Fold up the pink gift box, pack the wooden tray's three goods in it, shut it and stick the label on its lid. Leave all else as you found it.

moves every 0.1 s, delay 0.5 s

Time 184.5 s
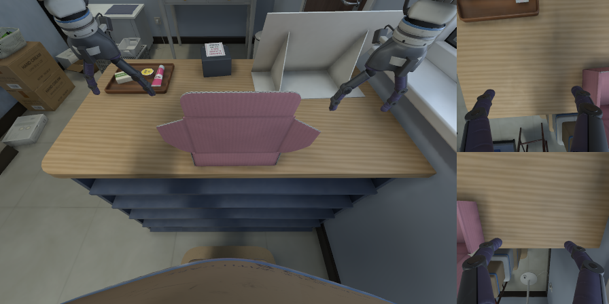C555 R579573335500600500600500495117t500434647i500568647e598494283 L430573352501599511600499495126t500575646i500426647e410497292 E500554

B499504494
B497512483
B495520471
B493528460
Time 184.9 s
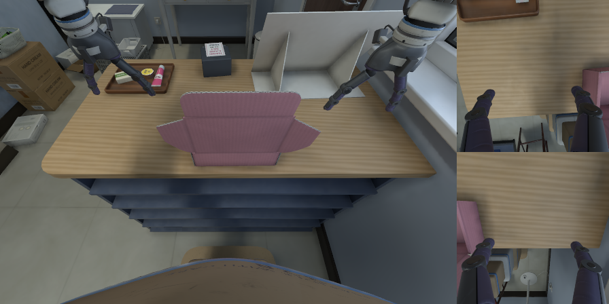C555 R579573335500600500600500495126t500426646i500574647e598494283 L430573352501599511600499495126t500575646i500426647e410497292 E500554

B491535449
B490542440
B489547433
B489551427
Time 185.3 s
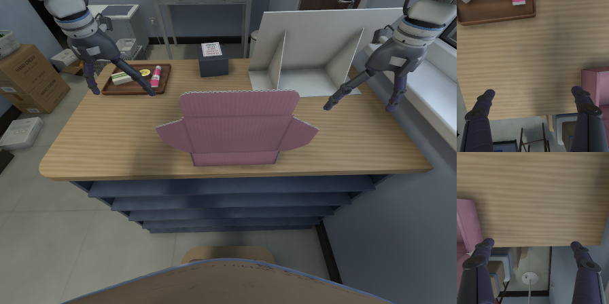C555 R579573335500600500600500495126t500425646i500574647e597494285 L430573351501599511600500495126t500575646i500426647e410497291 E500554

B489553423
B489554422
B488555421
B488553424
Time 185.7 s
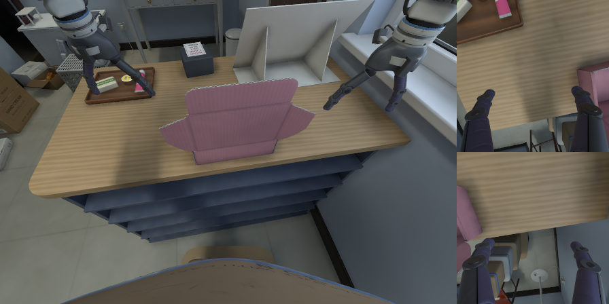C555 R579573335500600501600500495126t500425646i500574647e598494287 L430573352501599511600500495126t500575646i500426647e411497290 E500554

B489549429
B490545436
B491539444
B492534451
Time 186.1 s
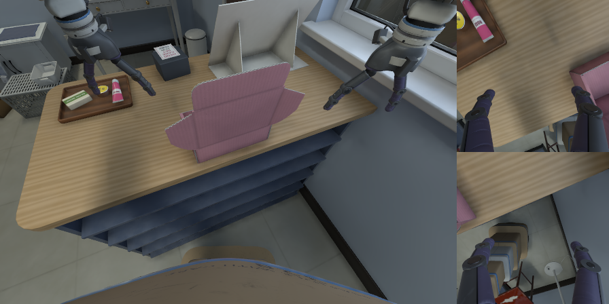C555 R579573335500600500600500495126t500426646i500574647e599494287 L430573352501599511600500495126t500575646i500426647e411497290 E500554

B494526462
B495518474
B498509487
hold
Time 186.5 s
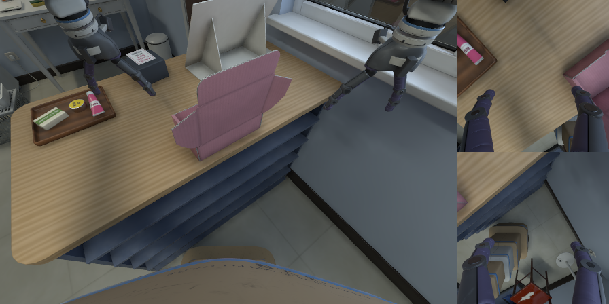C555 R579573336500600501600500495126t500426646i500574647e599494287 L430574352501599511600499495126t500575646i500426647e412497291 E500554

hold
hold
hold
hold
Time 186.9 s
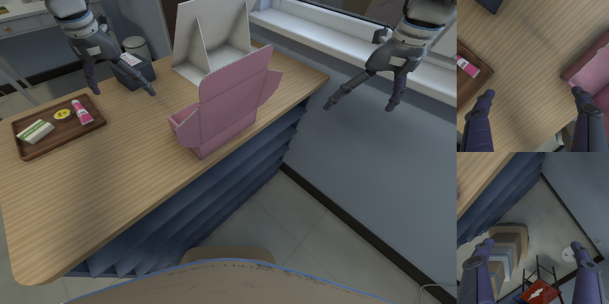C555 R579573336501600501600499495126t500426646i500574647e599494284 L430574352501599511600499495126t500575646i500426647e412497292 E500554

hold
hold
Rt500507500i500493500 L487499501502494501500t500493500i500507500
Rt500513500i500488500 L473499503504489501500t500488500i500512500
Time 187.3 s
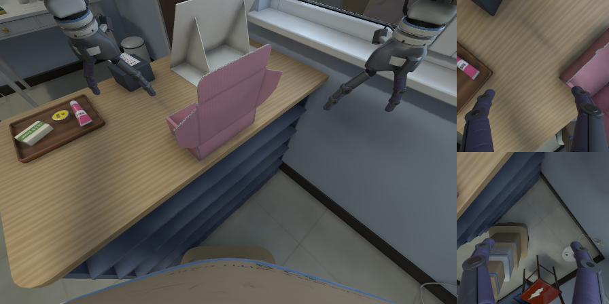C555 R579573335500600500600500495126t500426646i500574647e598494283 L430574352501599511600500495126t500575646i500426647e410497292 E500554

Rt500512500i500489500 L466500504505487501500t500488500i500511500
Rt500509500i500490500 L466500505505486502500t500490500i500510500
Rt500506500i500489500 L468499505505486502500t500493500i500511500
Rt500505500i500489500 L469499505505487502500t500495500i500511500
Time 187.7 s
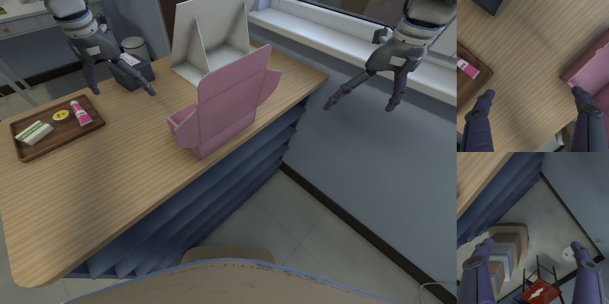C555 R579573335500600500600500495126t500427646i500572647e598494283 L428573352500599512600500498126t500573646i500427647e409497291 E500554

Rt500505500i500490500 L469499505505487502500t500495500i500510500
Rt500506500i500489500 L468500505505487502500t500494500i500511500
Rt500507500i500489500 L468500505505486502500t500493500i500511500
Rt500508500i500489500 L469500504504487502500t500492500i500511500
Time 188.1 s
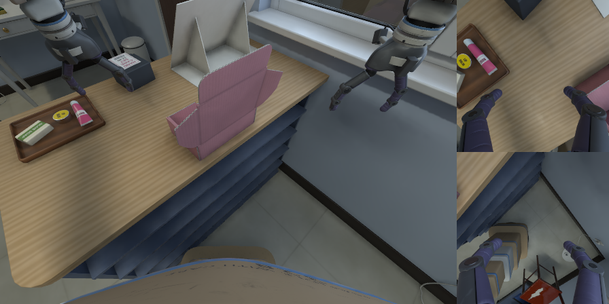C555 R579573335500600500600500495104t500440646i500560647e598494284 L415574355496598517599501516104t500560646i500440647e404498290 E500554

Rt500508500i500489500 L469499505504487503500t500492500i500511500
Rt500508500i500488500 L469499505505487503500t500492500i500512500
Rt500508500i500488500 L469500505505486502500t500493500i500510500
Rt500507500i500487500 L469502505505487502500t500493500i500506500
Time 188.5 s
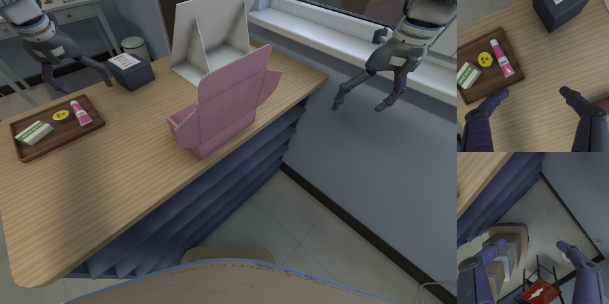C555 R579573335500600500600500495084t500447646i500547647e598494284 L401574358490597523594502535084t500553646i500453647e398500288 E500554

Rt500511500i500494500 L474511504505489502500t500489500i500504500
Rt500512500i500494500 L479522503504491502500t500499499i500503499
Rt500512500 L488532501502494501500t500492498i500514496
Rt500503499i500493498 L496534499t500495500i500501500e493526507
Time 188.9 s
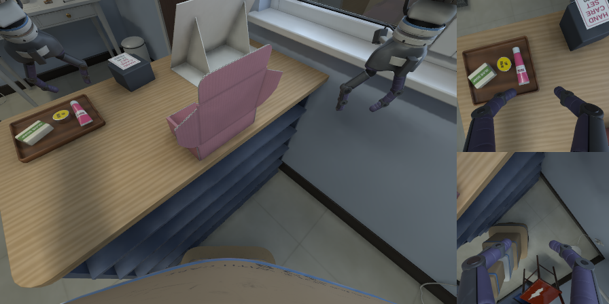C555 R579573335500600500600500495061t500456646i500534647e598494283 L388574361482595526585502553061t500543646i500466647e396502288 E500554

Rt500511497i500482494 L500522498t500491499i500510498
Rt500504499i500495498 Lt500498501i500494502
Rt500511498i500489497 Li500495501
Rt500499502i500510503 Lt500501501
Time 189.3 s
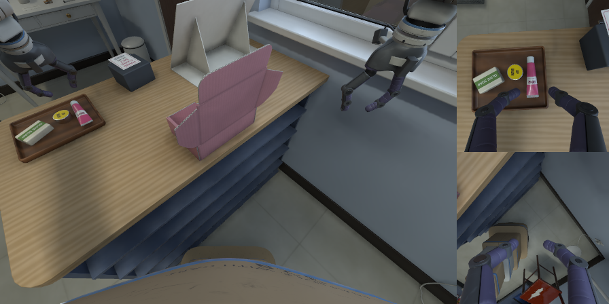C555 R579573335501600500600500495039t500469646i500525647e598494284 L377582363476593528575500566048t500536646i500471647e393507289 E500554

hold
hold
L501498499
R501499499 L502498499
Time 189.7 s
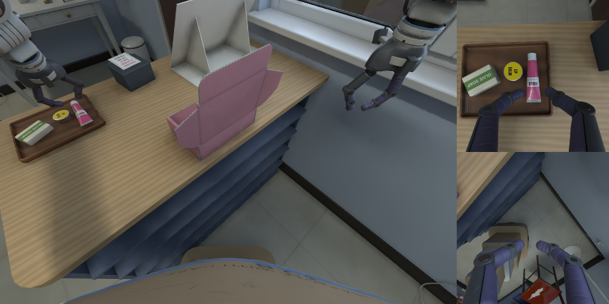C555 R579573335501600500600499495019t500478645i500513644e598494283 L376590363475593528575500566036t500529646i500477646e390514290 E500554

hold
R501499498
hold
hold
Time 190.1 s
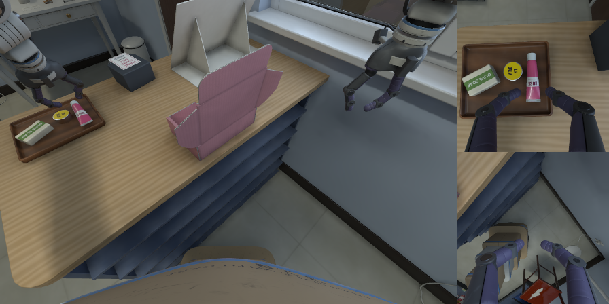C555 R579573335501600500600499495028t500477646i500522646e598494283 L376590363475593528575500566041t500530646i500472647e390513290 E500554

L498515500500501500500
L496531501e498524506
L495532502500501500500
L496525503
L496519504
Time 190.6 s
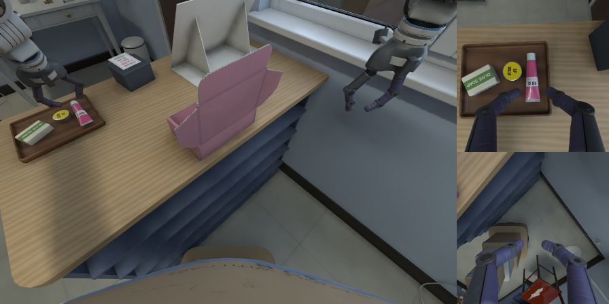C555 R579573335501600500600499495029t500477646i500523646e598494283 L377590363475593528575500566042t500530646i500472647e391513291 E500554

L497515504
L498508502
hold
hold
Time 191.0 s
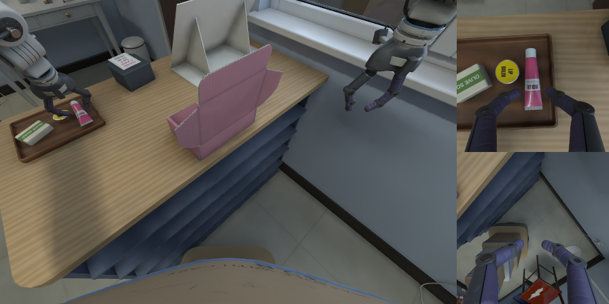C555 R579573335501600500600499495029t500477646i500523646e598494283 L375601365476593528576500565042t500530646i500472647e390520292 E500554

hold
hold
Lt500495500i500505500
hold
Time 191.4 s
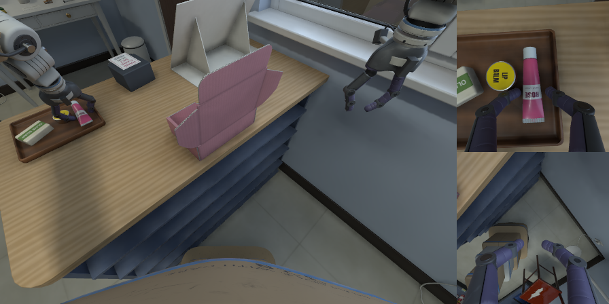C555 R579573335501600500600499495029t500477646i500523646e598494283 L374607366476593528576500565042t500530646i500472647e392525294 E500554

Lt500494500i500505500
Lt500494500i500505500
Lt500495500i500505500
Lt500494500i500505500
Lt500497499i500504499
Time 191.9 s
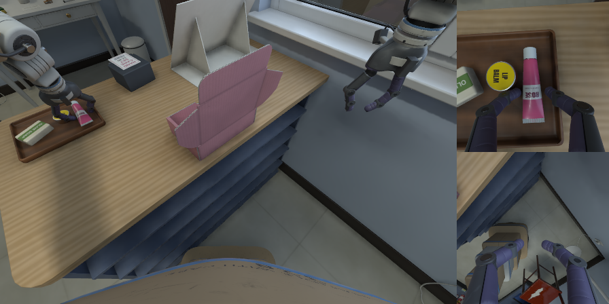C555 R579573335501600500600499495029t500477646i500523646e598494283 L374607366476593528576500565038t500527646i500473647e392525294 E500554

Lt500494498i500509497
L501496498t500494497i500511496
L501483498t500492497i500512496
L501467498
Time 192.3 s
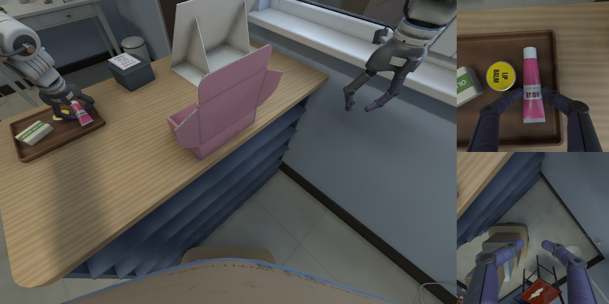C555 R579573335501600500600499495029t500477646i500523646e598494283 L374607366476593528576500565028t500522647i500477647e391525294 E500554

L501454497
L503449497500501500500
L513451494499503500500
L525458491498507500500
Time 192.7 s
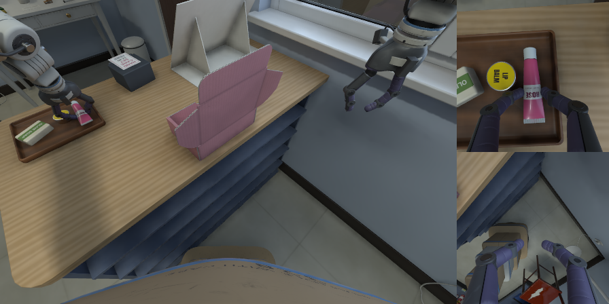C555 R579573335501600500600499495029t500477646i500523646e598494283 L374606366476593528576500565026t500521646i500479647e392525294 E500554

L538473489497511499500
L547487487497513499500
L551495485496514499500
L551497485496514498500e509491501
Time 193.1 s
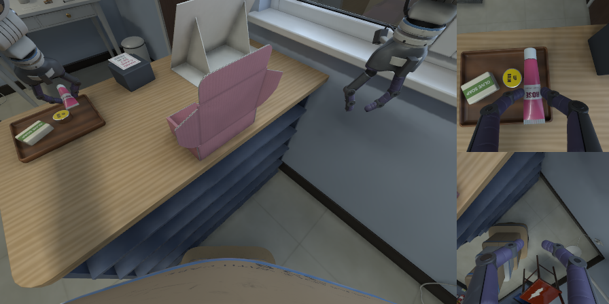C555 R579573335501600500600499495029t500477646i500523646e598494283 L374587366476593529577500564025t500520646i500479647e392516292 E500554

L552498485496514498500e513489501
L552499485496515498500e515491503
L552499486496514498500
L551499488497512498500e521493507
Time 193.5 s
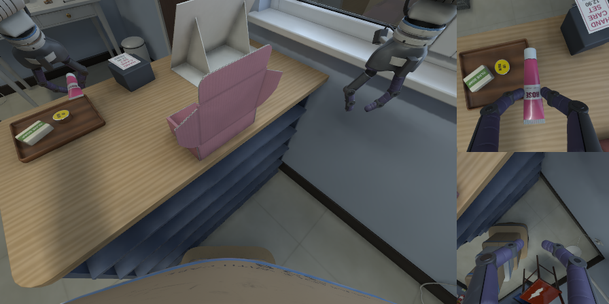C555 R579573335501600500600499495029t500477646i500523646e598494283 L391578362482594529586501551025t500520646i500479647e393507290 E500554

L551500489498510499500e525492507
L553501490498508499500e529494509
L553502490498507499500
L553502491498506499500
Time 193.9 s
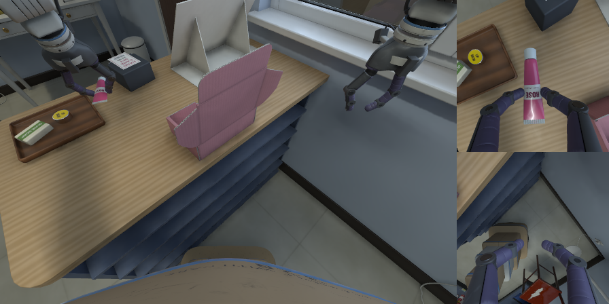C555 R579573335501600500600500495029t500477646i500523646e598494283 L414577356490596527595502531025t500520646i500479647e397502289 E500554

L551503492498506499500
L552502492499506498500
L553502491499506498500
L551503492499505499500
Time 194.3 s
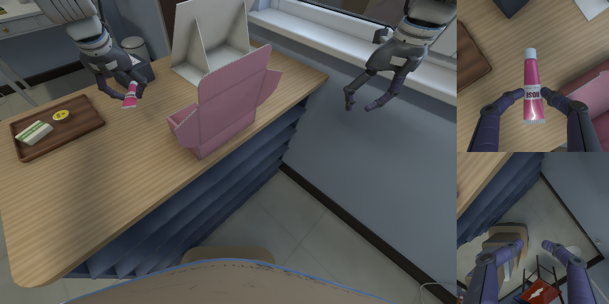C555 R579573335501600500600500495029t500477646i500523646e598494284 L439578351494597524599502516025t500520646i500479647e410499293 E500554

L551503492499505499500
L547502492499505499500
L529501494
hold
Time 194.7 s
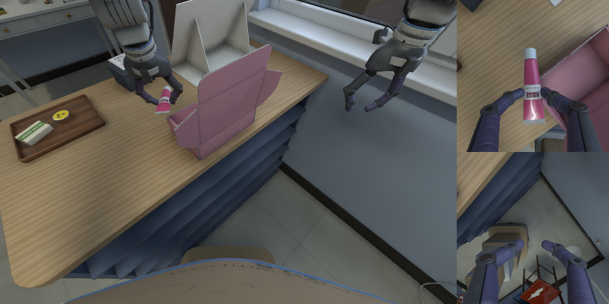C555 R579573335500600500600500495029t500477646i500523646e598494283 L458579348497597523600501509025t500520646i500479647e420500295 E500554

L499498499
L498498499
L499502498500501500500
L500517498
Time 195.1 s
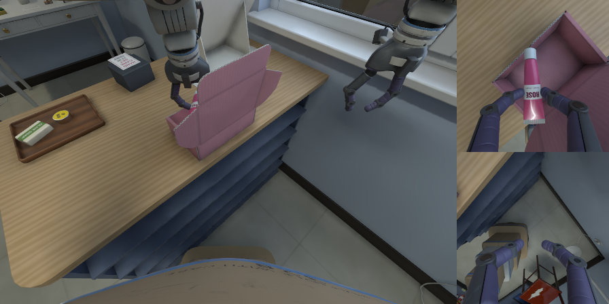C555 R579573335500600500600500495029t500477646i500523646e597494283 L479581345499598521600500502025t500520646i500479647e437502296 E500554

L500533497
L500539497
L499535498
L499533499
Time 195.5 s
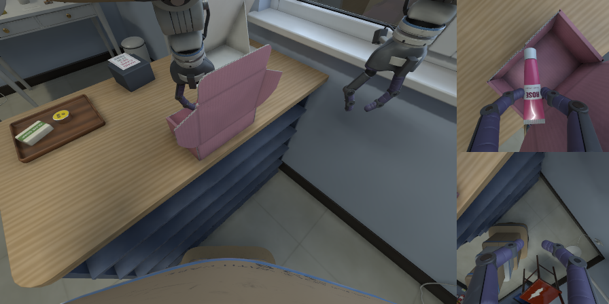C555 R579573335500600500600500495029t500477646i500523646e598494284 L480581345500598521600500502025t500520646i500479647e439502296 E500554

L499529499
L499521499
L498513498
L499506498
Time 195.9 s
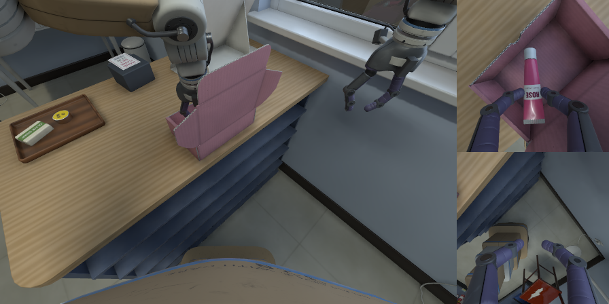C555 R579573335500600500600500495029t500477646i500523646e597494283 L481595345500598521600500501025t500520646i500479647e439508299 E500554

hold
hold
hold
hold
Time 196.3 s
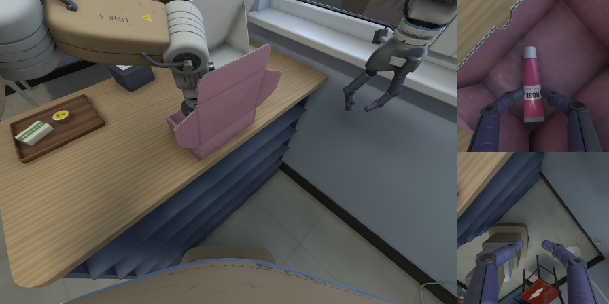C555 R579573335500600500600500495029t500477646i500523646e598494283 L481606345499598521600500501025t500520646i500479647e439516301 E500554

L498498499
L497498499
hold
L498499499
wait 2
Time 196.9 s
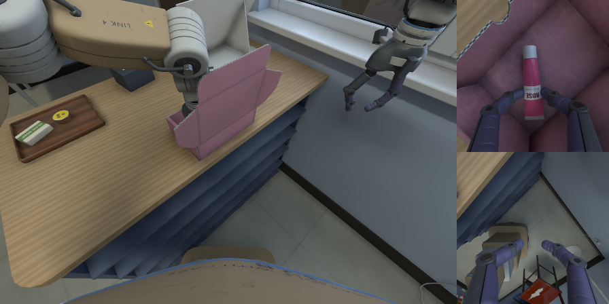C555 R579573335500600500600500495029t500477646i500523646e598494283 L481607345500598521600500501025t500520646i500479646e439517302 E500554

Lt500495499i500508498
Lt500498499i500503499
L499498499t500501500i500499500
Lt500503500i500497500
L499498498t500505500i500495500
Lt500518500i500483500
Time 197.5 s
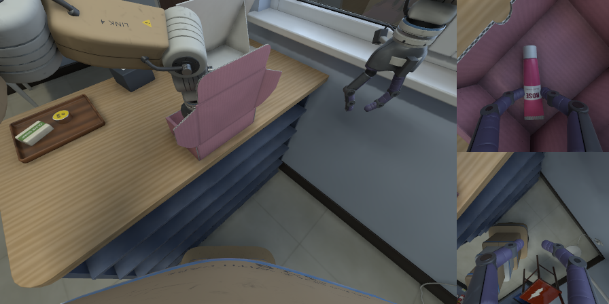C555 R579573335500600500600500495029t500477646i500523646e597494283 L480607345500598521600500501025t500520646i500479646e439517302 E500554

Lt500518500i500482500
Li500486500
hold
hold
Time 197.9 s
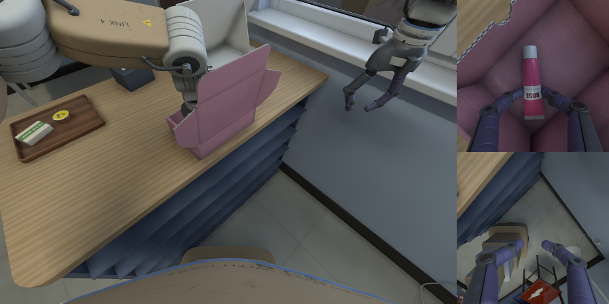C555 R579573335500600500600500495029t500477646i500523646e598494283 L480607345500598521600500501028t500522646i500477647e439517302 E500554

L499496499
L499485499
L499472499
L499462498
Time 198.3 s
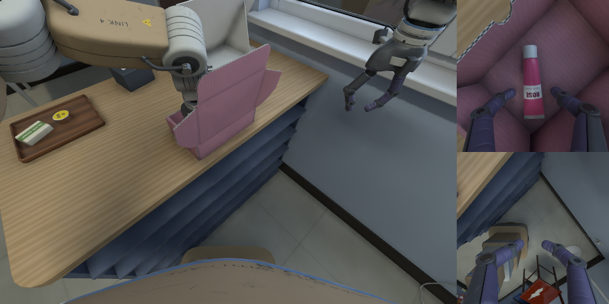C555 R579573335500600500600500495029t500477646i500523646e598494283 L480607345500598521600500501062t500540646i500461647e439517302 E500554

L498456498
L493454498503502499500
L488458498506506499500
L482470498508509499500
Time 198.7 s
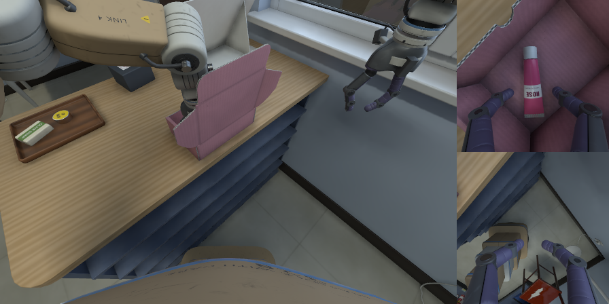C555 R579573335500600500600500495029t500477646i500523646e598494283 L480603345500598521600500501066t500541646i500459647e438513301 E500554

L479479499510511498500
L478487499511511498500
L478490499512511498500
L478492498511511498500
